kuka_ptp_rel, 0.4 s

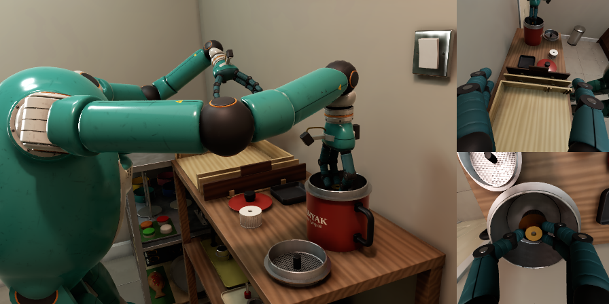R joints 88 53 -58 65 83 -98 -59, 598 -279 130, 0 -1 -100, 3 100 -1, 27, tips 0 -22 145, 12 22 146, -12 22 146. L joints 59 61 -10 88 -66 88 -135, 520 216 273, 12 -82 -56, -99 -16 2, 126, tips 0 75 145, 12 -74 147, -12 -74 147. Torso joints 465. Camera 188 -981 479, 22 93 -31, 96 -25 -7

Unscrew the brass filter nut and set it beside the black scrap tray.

R: PTP_REL {A1 -1.20, A2 -0.55, A3 2.44, A4 0.19, A5 -1.45, A6 -1.29, A7 47.88}
R: GRIP(30.0)
R: SET_thumb({thumb_x 0.0, thumb_y -1.2, thumb_z 0.0})
R: SET_middle({middle_x 0.0, middle_y 1.1, middle_z 0.0})
L: PTP_REL {A1 -0.07, A2 -0.05, A3 -0.04, A4 -0.04, A5 -0.03, A6 -0.01, A7 -0.05}
